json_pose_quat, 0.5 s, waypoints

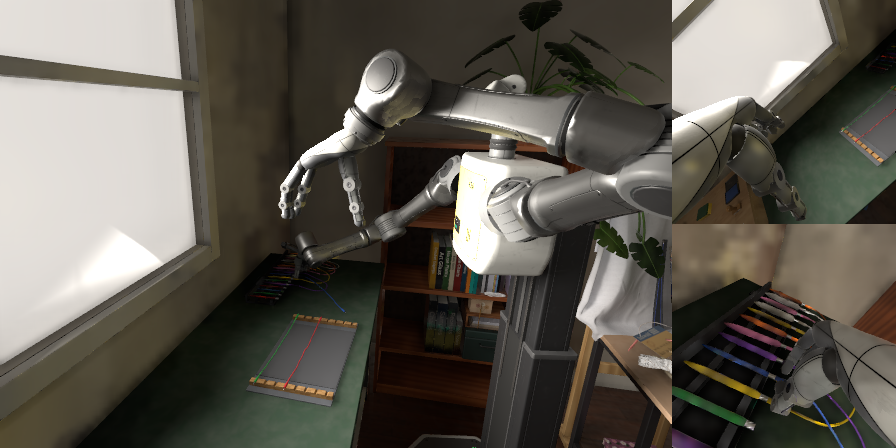R 651 -521 23, 26 -4 -97, -15 -99 0, 3, tips 17 36 123, 18 65 124, 7 47 77, -11 43 68. L 482 380 548, 0 0 -100, -94 34 0, 104, tips 9 10 133, 25 -112 135, 6 -113 135, -11 -113 131. Base. Camera 451 1007 718, 2 -96 -29, -100 -3 2
{"right": {"position": [0.651, -0.521, 0.023], "rotation": [0.011, 0.989, -0.073, 0.131], "gripper": 0.003, "thumb": [0.017, 0.036, 0.123], "index": [0.018, 0.065, 0.124], "middle": [0.007, 0.047, 0.077], "ring": [-0.011, 0.043, 0.068]}, "left": {"position": [0.482, 0.380, 0.548], "rotation": [0.001, -0.574, 0.819, 0.002], "gripper": 0.104, "thumb": [0.009, 0.010, 0.133], "index": [0.025, -0.112, 0.135], "middle": [0.006, -0.113, 0.135], "ring": [-0.011, -0.113, 0.131]}, "base": [0.000, 0.000, 0.000]}

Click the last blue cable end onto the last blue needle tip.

{"right": {"position": [0.644, -0.517, 0.043], "rotation": [0.010, 0.989, -0.066, 0.131], "thumb": [0.017, 0.037, 0.122], "index": [0.019, 0.065, 0.123], "middle": [0.007, 0.047, 0.080], "ring": [-0.011, 0.044, 0.071]}}
